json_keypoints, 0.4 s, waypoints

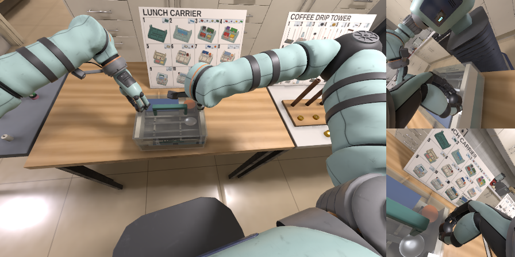R 477 -162 126, 0 0 -100, 87 -50 0, 20, tips 13 20 104, 18 54 105, 3 53 106. L 515 43 126, -1 0 -100, 76 65 -1, 20, tips 13 -21 105, 18 -54 106, 3 -54 105. Base. Camera 183 -24 508, 47 -19 -86, -28 -96 6
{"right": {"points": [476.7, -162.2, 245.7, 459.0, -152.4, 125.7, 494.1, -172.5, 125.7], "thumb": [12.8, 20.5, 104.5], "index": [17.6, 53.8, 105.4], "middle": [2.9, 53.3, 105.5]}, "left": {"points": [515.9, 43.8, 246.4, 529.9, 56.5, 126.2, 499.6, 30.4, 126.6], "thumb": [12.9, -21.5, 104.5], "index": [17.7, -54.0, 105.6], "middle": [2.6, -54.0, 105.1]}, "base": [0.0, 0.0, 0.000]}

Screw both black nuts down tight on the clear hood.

{"right": {"points": [476.5, -161.8, 245.9, 455.3, -150.1, 125.9, 497.3, -174.0, 125.9], "thumb": [13.1, 16.1, 104.5], "index": [17.6, 59.6, 105.6], "middle": [2.9, 59.7, 105.7]}, "left": {"points": [515.3, 44.0, 247.6, 532.3, 59.2, 127.4, 496.2, 28.2, 127.8], "thumb": [12.8, -17.1, 104.7], "index": [17.7, -59.4, 105.6], "middle": [2.6, -60.0, 105.3]}}
